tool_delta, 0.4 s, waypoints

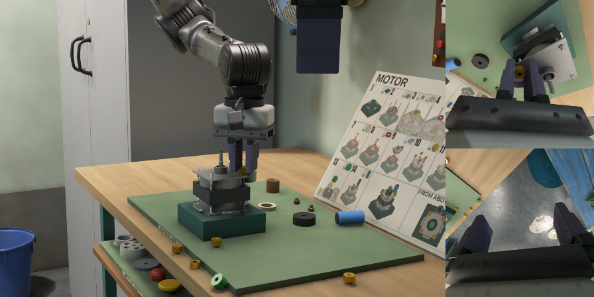R 93 58 708, 0 100 0, -10 0 -99, 94. L 38 285 1200, 0 100 0, -94 0 35, 17. Base. Camera 418, 0 21 98, 100 0 0

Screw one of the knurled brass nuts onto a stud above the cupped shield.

R500500500 L499500501500500603492
